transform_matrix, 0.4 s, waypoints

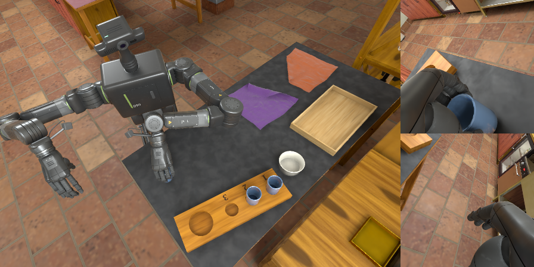R 440 -296 177, 0 0 -100, 97 25 0, 96, tips 15 -12 123, 21 106 124, 4 106 125, -13 107 122, -28 104 102. L 460 10 78, 0 0 -100, -99 17 0, 45, tips 16 -18 124, 22 -77 125, 3 -79 125, -12 -72 121, -28 -74 109. Base. Camera 911 131 892, -58 8 -81, 27 96 -10
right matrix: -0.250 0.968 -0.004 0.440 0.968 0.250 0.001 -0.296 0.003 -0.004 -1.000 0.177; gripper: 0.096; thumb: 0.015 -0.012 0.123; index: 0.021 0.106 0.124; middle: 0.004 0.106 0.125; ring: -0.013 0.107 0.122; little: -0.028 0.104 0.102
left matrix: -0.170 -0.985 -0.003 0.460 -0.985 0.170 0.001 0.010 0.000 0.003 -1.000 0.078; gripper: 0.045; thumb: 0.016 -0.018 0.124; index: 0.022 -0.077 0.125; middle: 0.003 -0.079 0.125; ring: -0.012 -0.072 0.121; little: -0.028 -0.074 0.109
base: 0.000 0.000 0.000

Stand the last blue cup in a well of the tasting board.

right matrix: -0.250 0.968 -0.004 0.439 0.968 0.250 0.001 -0.296 0.002 -0.003 -1.000 0.177
left matrix: -0.171 -0.985 -0.003 0.503 -0.985 0.171 0.000 0.051 0.001 0.003 -1.000 0.124; gripper: 0.030; thumb: 0.016 -0.037 0.120; index: 0.021 -0.066 0.123; middle: 0.004 -0.069 0.123
